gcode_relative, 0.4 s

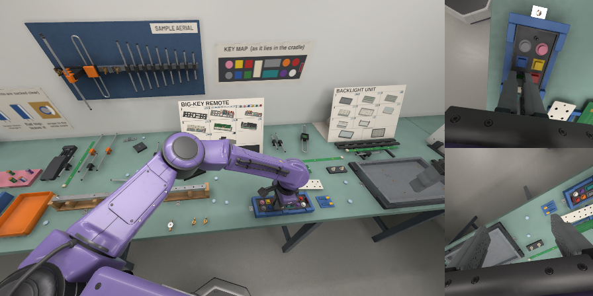R 461 -450 1164, 0 0 -100, 0 100 0, 94. L 466 -117 905, 0 0 -100, 94 33 0, 11. Base. Head 14 46. Camera 128 20 1522, 68 17 -72, 25 -97 0

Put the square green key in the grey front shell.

T2 G91 G1 X-0.1 Y0.5 Z-9.1 A0.0 B0.0 C0.0 S8.1
